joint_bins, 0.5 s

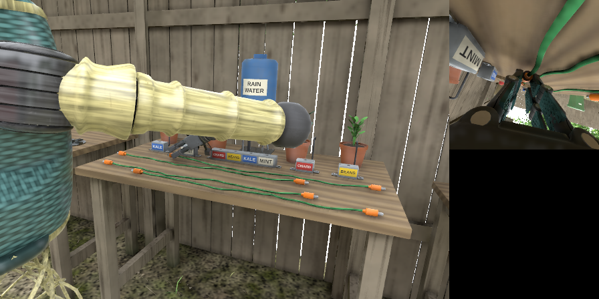R joints 80 27 84 90 -44 -45 106, 719 171 45, -26 82 -52, -95 -32 -4, 17. Torso joints 615. Camera -117 -751 377, 76 60 -25, 62 -78 3

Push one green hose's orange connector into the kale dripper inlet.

153 119 124 131 102 106 110 0 129
